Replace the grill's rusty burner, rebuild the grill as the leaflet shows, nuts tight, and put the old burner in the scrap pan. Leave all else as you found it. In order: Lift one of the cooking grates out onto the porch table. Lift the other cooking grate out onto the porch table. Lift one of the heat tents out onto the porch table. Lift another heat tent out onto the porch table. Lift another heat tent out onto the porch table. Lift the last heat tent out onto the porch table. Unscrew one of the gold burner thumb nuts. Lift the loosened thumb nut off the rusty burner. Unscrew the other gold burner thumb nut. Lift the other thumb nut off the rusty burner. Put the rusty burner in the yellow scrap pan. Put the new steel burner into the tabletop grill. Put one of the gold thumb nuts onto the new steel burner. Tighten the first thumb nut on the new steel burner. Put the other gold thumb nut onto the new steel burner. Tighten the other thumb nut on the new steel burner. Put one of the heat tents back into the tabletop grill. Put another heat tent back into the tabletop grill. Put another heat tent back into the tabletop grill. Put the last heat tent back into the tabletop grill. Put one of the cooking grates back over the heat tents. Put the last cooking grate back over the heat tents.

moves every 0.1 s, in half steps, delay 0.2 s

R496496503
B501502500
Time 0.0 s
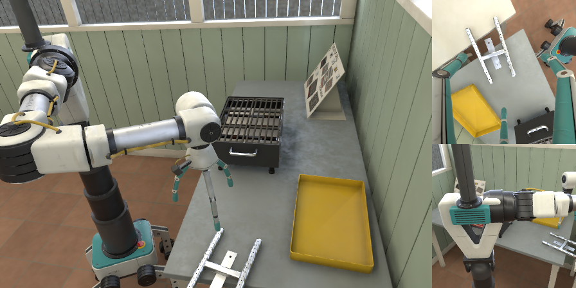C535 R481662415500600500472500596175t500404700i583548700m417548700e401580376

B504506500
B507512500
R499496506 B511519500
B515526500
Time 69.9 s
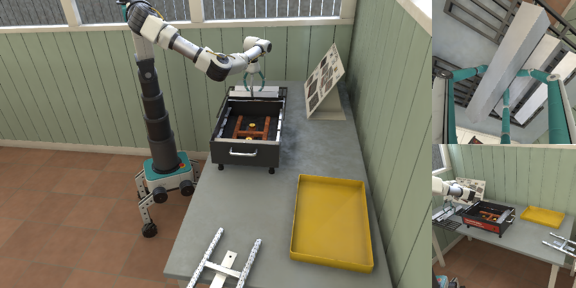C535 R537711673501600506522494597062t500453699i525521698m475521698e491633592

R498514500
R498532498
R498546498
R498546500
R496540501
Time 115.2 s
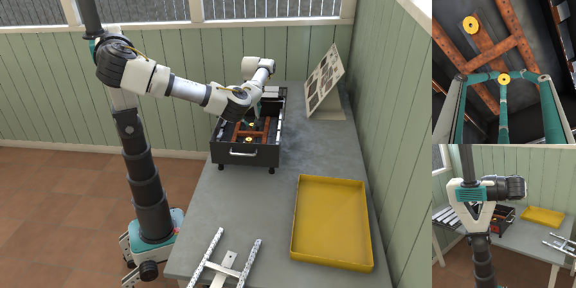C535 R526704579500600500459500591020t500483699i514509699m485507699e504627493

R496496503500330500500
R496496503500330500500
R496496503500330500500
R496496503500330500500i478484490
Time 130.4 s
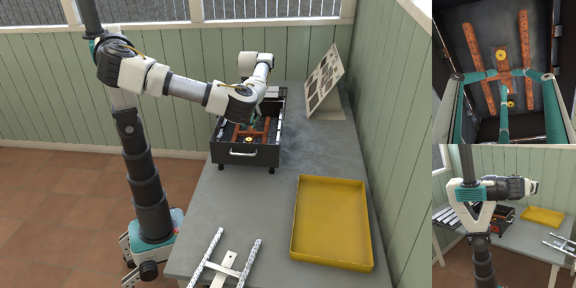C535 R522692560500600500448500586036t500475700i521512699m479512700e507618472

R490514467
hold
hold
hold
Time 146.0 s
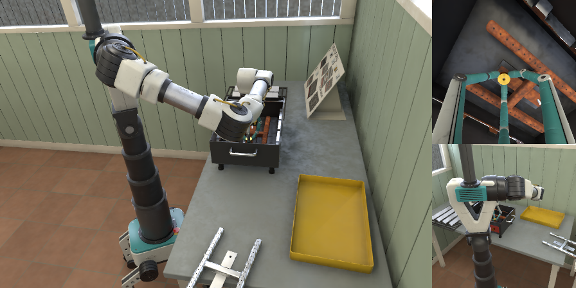C535 R520704550500600500507500600021t500483698i514508699m485509699e501626463

R498496502500342500500
R498496502500334500500i480487491m524490491
R498496502500332500500t500510497i487491495m517495495
R498496500500332498500t500512496i484489493m519493493
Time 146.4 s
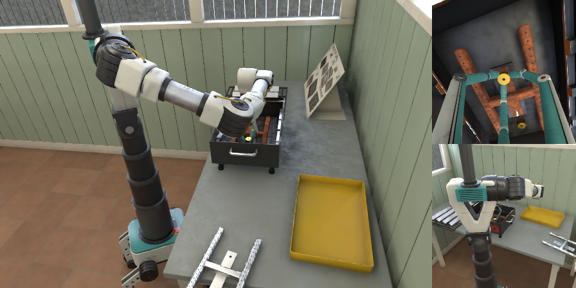C535 R520704550499600500442500582021t500483698i514509699m485508699e503623463

R496496501500332500500t500514495i481488492m520491492e512466500
R496496501500330500500t500516494i478487490m522489490
R498496500500330500500m522489491
R496496501500330500500t500516495
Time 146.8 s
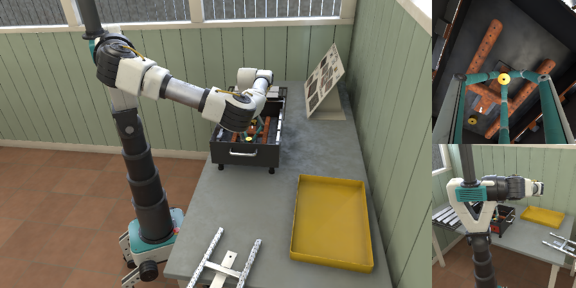C535 R520704550500600500400500506021t500483698i514508699m485509699e504619464

R498496500502330500500
R498496500502332500500
R498496500500332500500
R498496502500332500500
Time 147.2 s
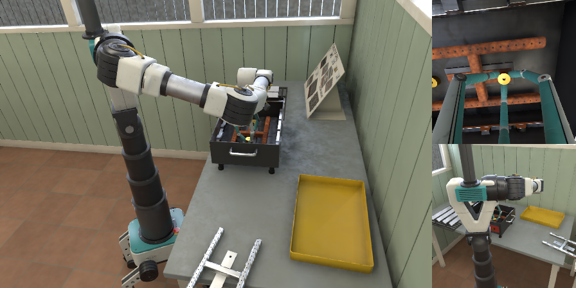C535 R520704550500600500433500425021t500483698i515509699m486509698e506614464

R498496502500330500500
R498496502500330500500
R498496500502330500500t500515495i479486490m524490490
R498496502502330500500
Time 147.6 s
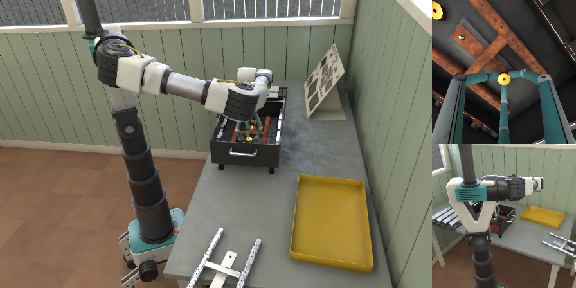C535 R520704550500600500516500401021t500483698i514509699m485509699e507611465

R498496502500330500500e506476501
R498496502500332500500
R498496502500332500500
R498496502500332500500
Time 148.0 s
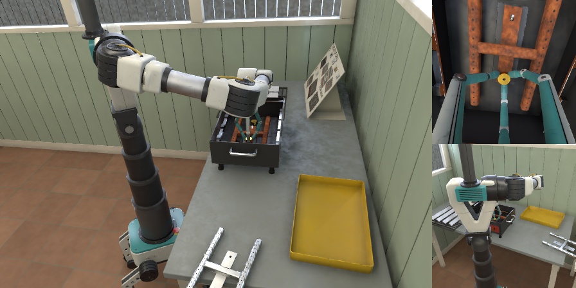C535 R520704550500600500588500452021t500483698i515508699m486509698e508608465

R496496503500330500500
R496496503500330500500
R496496503500346500500t500512496i484490493m518493493
R496496503500430500500t500504499i494496498m506498498
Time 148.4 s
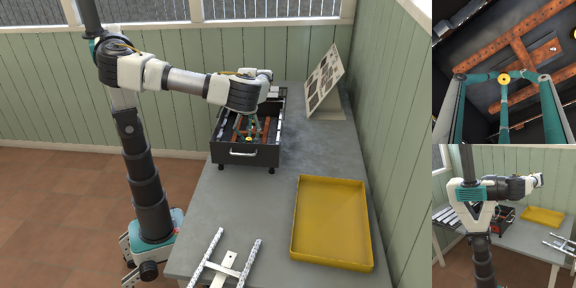C535 R520704550500600500592500538021t500483698i514508698m486509698e509605466

R496496503500528500500t500499500i501500500m499500500
R496496503500608500500t500499500i501500500m499500500e499504496
R498496500500648500500t500499500i502501500m499500500
R498498500500662500500t500499500m499501500
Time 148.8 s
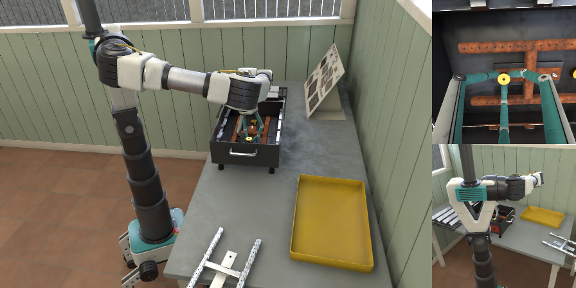C535 R520704550500600500575500566024t500481698i516509699m484510699e509604466

R498498500500666500500i501501500
R498498500500668500500
R496498501500668500500t500501500
R498498500500670500500t500499500i502501500m498500500
